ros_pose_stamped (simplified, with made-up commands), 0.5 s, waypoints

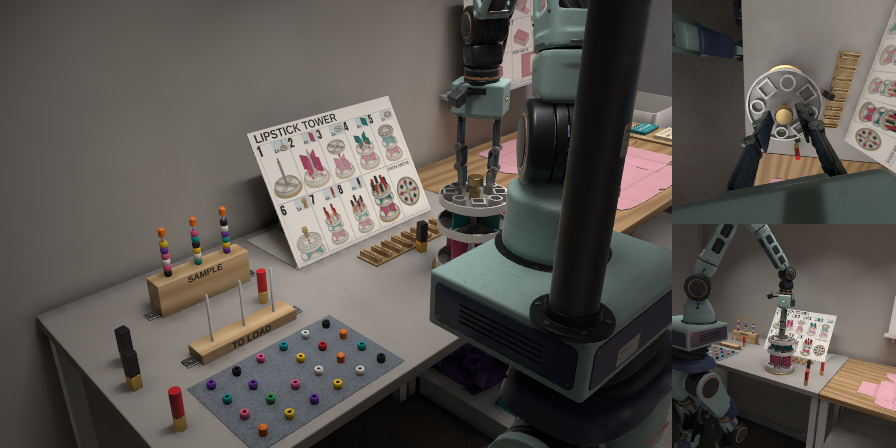R 344 -246 950, -2 0 -100, 93 38 -2, 42. Base. Camera -368 711 1408, 69 -58 -43, -65 -76 -3
pose: {position: {x: 0.3435, y: -0.2459, z: 0.9499}, orientation: {x: -0.558, y: -0.830, z: 0.006, w: 0.005}}
gripper: {position: 0.0416}
base: {forward: 0.0000, left: 0.0000, turn_left: 0.000}

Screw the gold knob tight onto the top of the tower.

pose: {position: {x: 0.3432, y: -0.2458, z: 0.9502}, orientation: {x: -0.561, y: -0.828, z: 0.007, w: 0.005}}
gripper: {position: 0.0006}
base: {forward: -0.0003, left: -0.0002, turn_left: 0.000}
